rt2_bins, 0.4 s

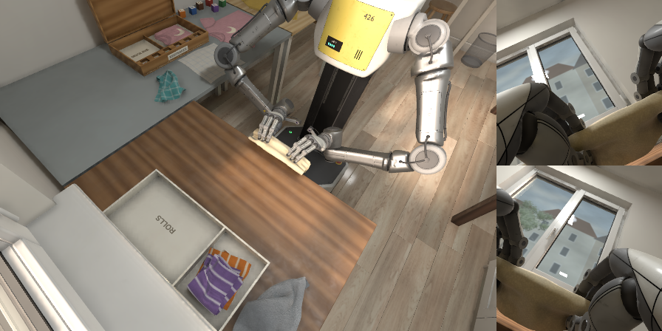R 537 -36 46, 90 24 -36, 37 0 93, 9, tips 17 40 133, 24 65 135, 6 66 135, -11 62 131. L 537 79 45, 90 -24 -36, -37 0 -93, 9, tips 17 -40 133, 25 -65 135, 6 -63 134, -11 -63 131. Base. Camera 1082 261 774, -46 -31 -83, -63 77 6

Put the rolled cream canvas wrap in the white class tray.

0 137 128 136 130 137 128 255 128 128 128 128 128 128 128 128 128 128 128 128 137 128 136 129 138 128 255 128 128 128 128 128 128 128 128 128 128 129 127 128 128 128
